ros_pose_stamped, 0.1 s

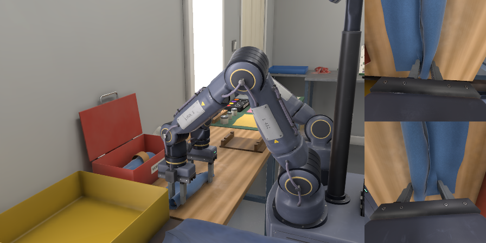R 418 86 15, 0 0 -100, 100 0 0, 64. L 414 271 23, 0 0 -100, -100 0 0, 27. Camera -61 1112 560, 45 -85 -28, -89 -46 -4
right_pose: {position: {x: 0.4181, y: 0.0858, z: 0.0150}, orientation: {x: -0.707, y: -0.707, z: -0.002, w: 0.001}}
right_gripper: {position: 0.0644}
left_pose: {position: {x: 0.4140, y: 0.2712, z: 0.0228}, orientation: {x: -0.708, y: 0.707, z: 0.000, w: 0.001}}
left_gripper: {position: 0.0267}

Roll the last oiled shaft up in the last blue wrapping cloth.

right_pose: {position: {x: 0.4161, y: 0.0866, z: 0.0152}, orientation: {x: -0.707, y: -0.707, z: -0.001, w: 0.001}}
right_gripper: {position: 0.0593}
left_pose: {position: {x: 0.4140, y: 0.2713, z: 0.0228}, orientation: {x: -0.708, y: 0.707, z: 0.000, w: 0.000}}
